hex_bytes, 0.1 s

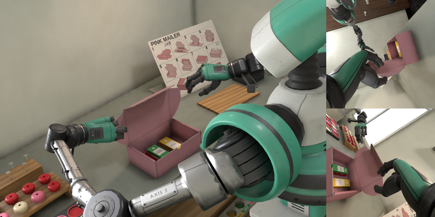R 63 586 1117, -60 75 28, -80 -56 -23, 36, tips 15 22 124, 23 72 125, 6 73 125, -10 40 66, -21 39 60. L -224 620 948, 6 44 89, -100 1 6, 36, tips 15 -21 124, 24 -72 125, 6 -73 125, -10 -40 66, -21 -39 59. Base. Camera 808, -5 50 86, 100 9 0

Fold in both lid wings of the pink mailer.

7D77C37FA83682E7829F08008008008008008008008008008008008008008008007FF7FE8058008008009F7800800800800800800800800800800800800800800800800800800
